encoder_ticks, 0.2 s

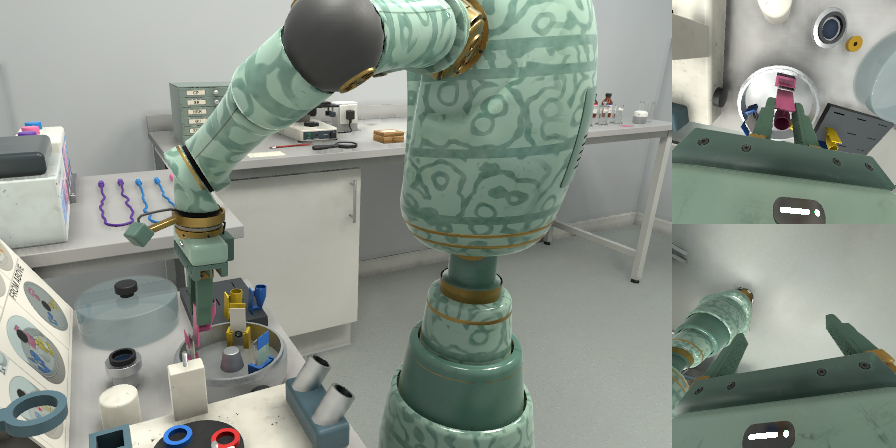R joints 84 12 85 119 52 125 6, 185 -570 290, 0 0 -100, 0 -100 0, 110. L joints 35 91 -65 112 91 -66 98, 306 488 119, 4 4 -100, 80 -60 1, 25. Torso joints 399. Base. Camera -139 1014 483, 38 -86 -33, -91 -41 1
3008,2181,3020,3400,2635,3471,2122,110,2446,3085,1303,3321,3078,1295,3165,25,399,0,0,2048

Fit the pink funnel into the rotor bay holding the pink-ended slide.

3008,2181,3020,3400,2635,3471,2121,110,2434,3063,1294,3302,3050,1315,3167,22,399,0,0,2048
